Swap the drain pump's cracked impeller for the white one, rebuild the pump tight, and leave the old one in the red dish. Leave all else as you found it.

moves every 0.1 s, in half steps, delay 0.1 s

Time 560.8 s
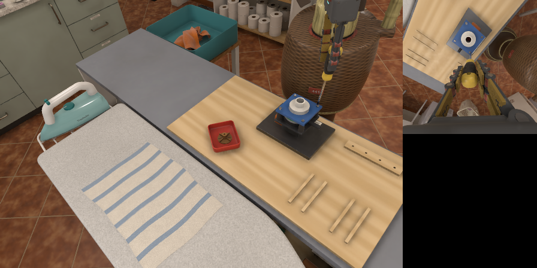C548 R570613402507600500516499599031e604507492

R495510505498584500500
R495510505498584500500
R495510503500586500500
R495510503500586502500
R495510505500586502500
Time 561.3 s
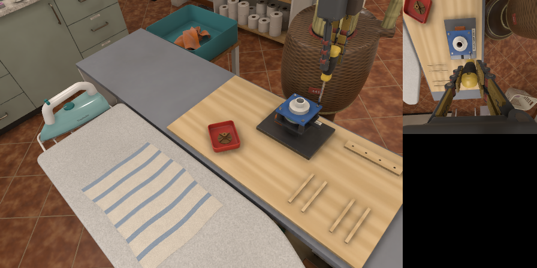C548 R570613402505600495577499564031e605506494

R496510507500584502500
R496510507501584504500
R496510509501584504500
R496510509501580504500
R496510507501554504500
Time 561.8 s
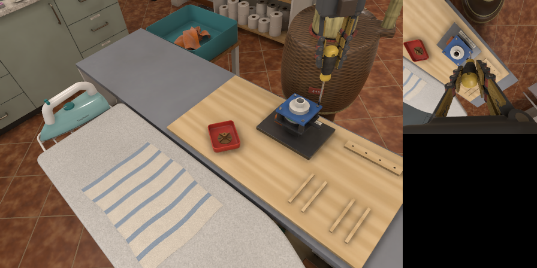C548 R569613403501600493600499504031e607505497

hold
R497510505
hold
hold
R501510506500452502500
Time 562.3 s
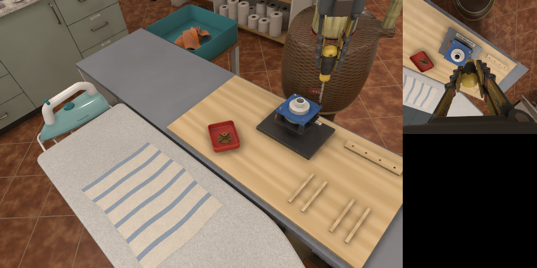C548 R569613403499600493598499480031e607505498

R503508503500404502500
R503506503500376502500
R505506503502372501500
R505504503502372501500
R505502503500372502500
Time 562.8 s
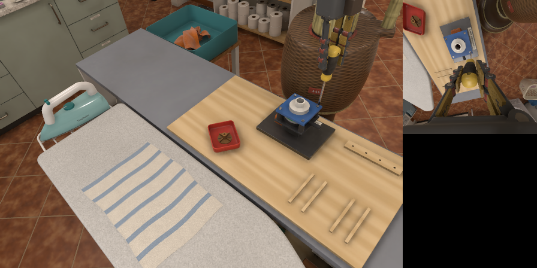C548 R570613402504600493586500552031e606506496

R503502503500372500500
R503500503500380500500
R503502503500422500500
R501502504500468500500
R501508506
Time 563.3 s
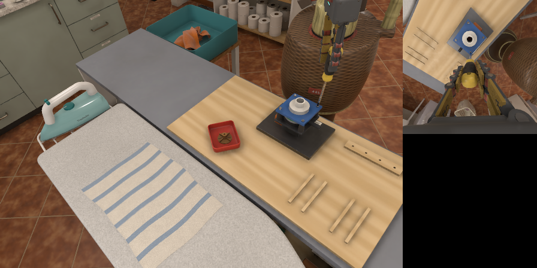C548 R571614402506600500503500600031e605506492

R499512506
R499514504
R499514502501500498500
hold
hold
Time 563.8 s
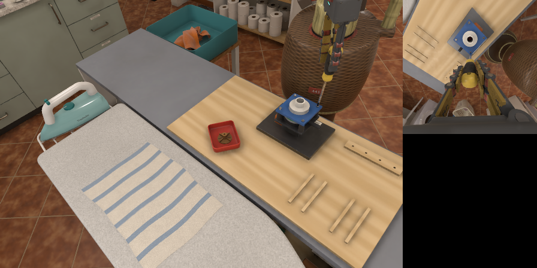C548 R571614402506600500502500600031e604507492

hold
R499514504500534500500
R499514504500566500500
R497514505500584500500
R495514505500584500500
